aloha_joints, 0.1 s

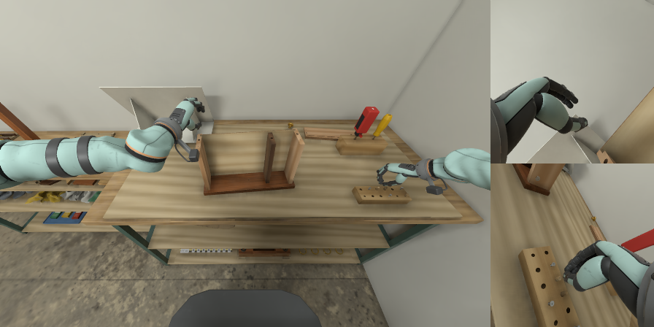R joints 47 90 -66 79 141 -42 -40, 484 -499 88, 0 0 -100, 87 50 0, 0, tips 13 37 101, 17 47 103, 4 51 104. L joints 76 69 -73 126 15 -68 116, 557 131 312, 74 -20 -64, -62 16 -77, 30, tips 13 -18 104, 18 -60 106, 4 -60 106. Torso joints 291. Base. Head 0 42. Camera 117 -1 580, 69 0 -73, 0 -100 0
[1.328, 1.208, -1.267, 2.203, 0.259, -1.193, 2.029, 0.37, 0.013, -0.018, 0.104, 0.018, -0.060, 0.106, 0.004, -0.060, 0.106, 0.815, 1.564, -1.146, 1.384, 2.459, -0.738, -0.695, 0.00, 0.013, 0.037, 0.101, 0.017, 0.047, 0.103, 0.004, 0.051, 0.104, 0.291, 0.000, 0.000, 0.000, -0.001, 0.732]

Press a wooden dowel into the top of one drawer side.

[1.329, 1.208, -1.267, 2.202, 0.259, -1.193, 2.029, 0.36, 0.012, -0.018, 0.105, 0.018, -0.060, 0.106, 0.004, -0.061, 0.106, 0.785, 1.522, -1.134, 1.342, 2.468, -0.731, -0.742, 0.19, 0.013, 0.025, 0.104, 0.018, 0.054, 0.105, 0.004, 0.054, 0.106, 0.291, 0.000, 0.000, 0.000, -0.001, 0.732]
